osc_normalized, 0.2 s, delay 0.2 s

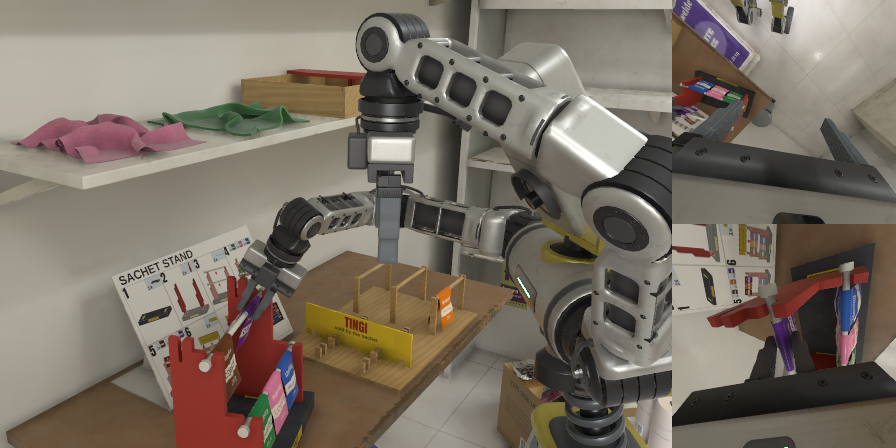R 568 -172 255, 47 -7 -88, -87 15 -48, 22. L 339 219 543, 0 0 -100, 0 100 0, 110. Base. Camera 374 902 774, 3 -95 -31, -100 -4 1

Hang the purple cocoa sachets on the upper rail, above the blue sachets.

[0.000, 0.000, 0.000, 0.000, 0.000, 0.000, 0.43, 0.000, 0.000, 0.000, 0.000, 0.000, 0.000, -1.00, 0.000, 0.000, 0.000]
